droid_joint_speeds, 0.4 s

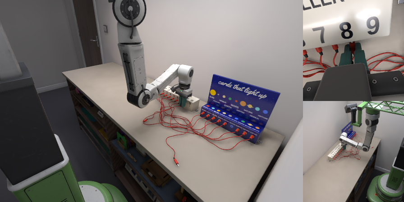R joints 29 0 -37 107 0 -106 8, 697 -11 47, 0 0 -100, 1 -100 0, 10. Torso joints 585. Base. Camera -31 -548 576, 57 66 -50, 76 -65 0

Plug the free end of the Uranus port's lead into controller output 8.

[-0.03, 0.09, -0.01, -0.08, 0.05, 0.07, 0.05, 1.00, 0.000, 0.000, 0.000, 0.000]
